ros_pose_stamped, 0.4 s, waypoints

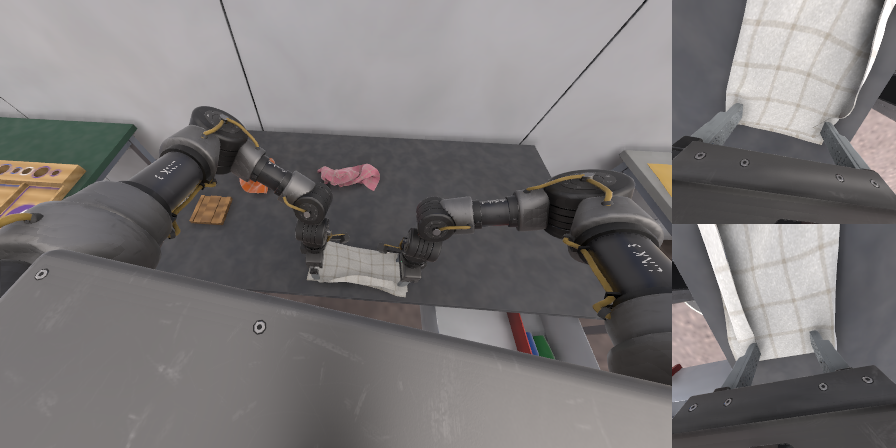R 383 -143 815, 0 0 -100, 99 14 0, 70. L 368 128 815, -1 0 -100, -99 -14 1, 109. Base. Head 12 60. Camera 115 14 1522, 49 10 -87, 21 -98 0
right_pose: {position: {x: 0.3826, y: -0.1432, z: 0.8152}, orientation: {x: -0.657, y: -0.754, z: -0.001, w: 0.002}}
right_gripper: {position: 0.0700}
left_pose: {position: {x: 0.3677, y: 0.1277, z: 0.8153}, orientation: {x: 0.755, y: -0.655, z: -0.001, w: 0.003}}
left_gripper: {position: 0.1093}
base: {forward: 0.0000, left: 0.0000, turn_left: 0.000}
head: {pan: 0.210, tilt: 1.048}

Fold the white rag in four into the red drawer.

right_pose: {position: {x: 0.3925, y: -0.1430, z: 0.8119}, orientation: {x: -0.657, y: -0.754, z: -0.001, w: -0.001}}
right_gripper: {position: 0.0525}
left_pose: {position: {x: 0.3675, y: 0.1278, z: 0.8131}, orientation: {x: 0.756, y: -0.655, z: -0.002, w: 0.003}}
left_gripper: {position: 0.1097}
base: {forward: 0.0000, left: -0.0001, turn_left: 0.000}
